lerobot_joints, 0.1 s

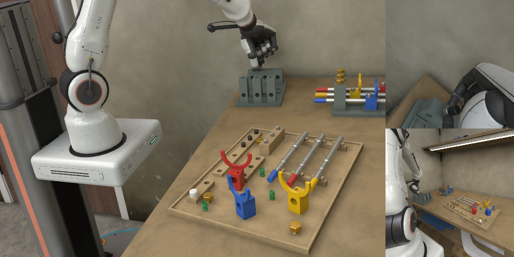R joints -47 20 103 29 32 -82, 446 515 67, 19 -2 -98, 2 100 -1, 5, tips 25 47 154, 26 84 157, 9 62 95, -14 58 85, -30 57 77. Torso joints 429. Base. Camera 766 -903 541, -36 83 -42, 93 34 -13
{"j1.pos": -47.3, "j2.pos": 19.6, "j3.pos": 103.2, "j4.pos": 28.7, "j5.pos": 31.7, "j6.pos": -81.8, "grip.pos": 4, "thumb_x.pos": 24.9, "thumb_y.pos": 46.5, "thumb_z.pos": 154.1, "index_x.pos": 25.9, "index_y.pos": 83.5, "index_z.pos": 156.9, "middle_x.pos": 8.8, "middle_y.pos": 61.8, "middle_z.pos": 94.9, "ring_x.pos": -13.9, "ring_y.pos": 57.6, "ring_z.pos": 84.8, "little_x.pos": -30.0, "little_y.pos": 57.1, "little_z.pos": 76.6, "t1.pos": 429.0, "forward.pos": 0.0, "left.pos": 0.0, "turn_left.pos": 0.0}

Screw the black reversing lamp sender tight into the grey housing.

{"j1.pos": -49.8, "j2.pos": 17.8, "j3.pos": 105.5, "j4.pos": 17.8, "j5.pos": 24.5, "j6.pos": -59.6, "grip.pos": 0, "thumb_x.pos": 27.5, "thumb_y.pos": 70.2, "thumb_z.pos": 143.0, "index_x.pos": 30.3, "index_y.pos": 60.0, "index_z.pos": 142.5, "middle_x.pos": 8.8, "middle_y.pos": 62.3, "middle_z.pos": 90.9, "ring_x.pos": -14.4, "ring_y.pos": 58.5, "ring_z.pos": 80.8, "little_x.pos": -29.6, "little_y.pos": 57.6, "little_z.pos": 74.4, "t1.pos": 429.1, "forward.pos": 0.0, "left.pos": -0.1, "turn_left.pos": 0.0}
